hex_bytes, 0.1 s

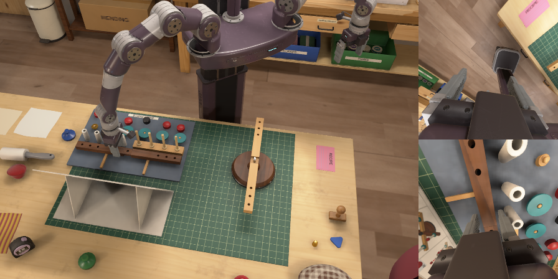R -384 1267 961, 1 100 1, 18 -1 98, 45. L 549 997 1222, 0 100 0, -91 0 -42, 94. Base. Camera 1311, -1 78 62, 100 1 0

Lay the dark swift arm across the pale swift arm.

7FF80181F7FE80A80086B800800800800800800000800800800
